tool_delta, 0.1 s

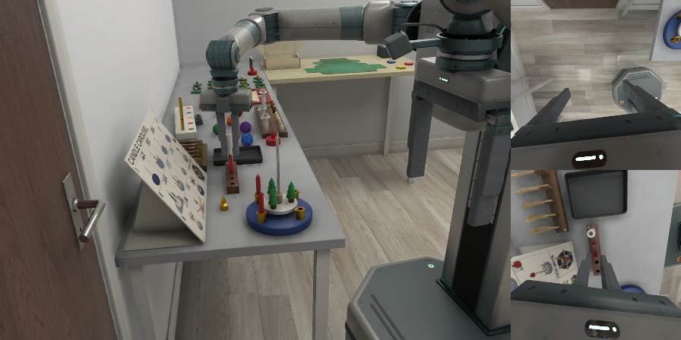R -88 450 1100, 0 100 0, 98 0 -18, 22. L 243 281 518, 0 100 0, -22 0 97, 128. Base. Camera 541, -2 42 91, 100 4 0

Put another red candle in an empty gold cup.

R498500523 L500500500500500500500 B500500500
